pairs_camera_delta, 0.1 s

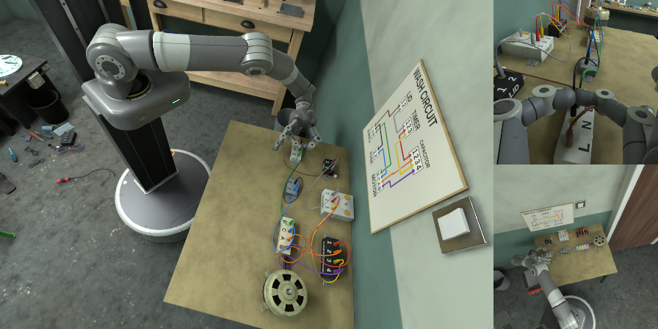R 224 -65 902, -9 94 -33, -98 -14 -12, 0, tips 0 -12 158, 30 102 172, 0 7 160, -30 102 173. Base. Camera 760, 11 -53 -84

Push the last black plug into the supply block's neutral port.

position x=-1 y=-8 z=+9 rotation rx=+0.2 ry=+0.0 rz=+0.1 thumb thumb_x=+0 thumb_y=+12 thumb_z=-6 index index_x=+0 index_y=-4 index_z=+2 middle middle_x=+0 middle_y=-18 middle_z=-11 ring ring_x=+0 ring_y=-4 ring_z=+2 | base forward=+0 left=+0 turn_left=+0.0
